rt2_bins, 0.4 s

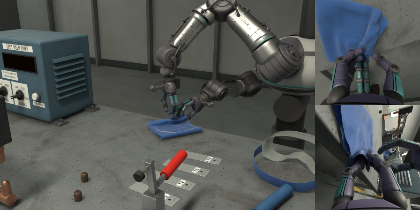R 289 252 887, 31 90 -31, 18 26 95, 0, tips 0 -4 97, 8 3 99, -8 5 98. L 314 285 909, 0 0 -100, 90 -44 0, 17, tips 0 14 96, 8 -14 97, -8 -13 97. Camera -191 1132 1272, 51 -79 -33, -84 -54 -2

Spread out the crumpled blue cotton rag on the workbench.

0 128 128 128 128 128 128 255 128 128 128 128 128 128 128 128 128 158 149 133 128 128 100 204 128 128 128 128 128 128 128 128 128
